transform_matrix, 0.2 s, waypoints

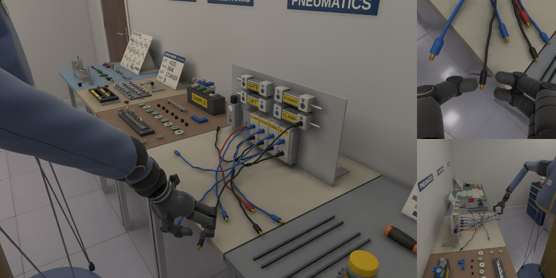R 403 -623 32, 49 -4 -87, 59 -72 36, 26, tips 0 -25 158, 15 23 160, -15 24 160. Base. Camera 41 -1212 639, 51 74 -43, 82 -58 -3
matrix: 0.644 0.589 0.489 0.403 0.690 -0.723 -0.039 -0.623 0.331 0.362 -0.871 0.032; gripper: 0.026; thumb: 0.000 -0.025 0.158; index: 0.015 0.023 0.160; middle: -0.015 0.024 0.160
base: 0.000 0.000 0.000

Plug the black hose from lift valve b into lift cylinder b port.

matrix: 0.674 0.600 0.430 0.409 0.702 -0.702 -0.121 -0.616 0.229 0.384 -0.895 0.023; thumb: 0.000 -0.025 0.159; index: 0.015 0.024 0.160
base: 0.000 0.000 0.001
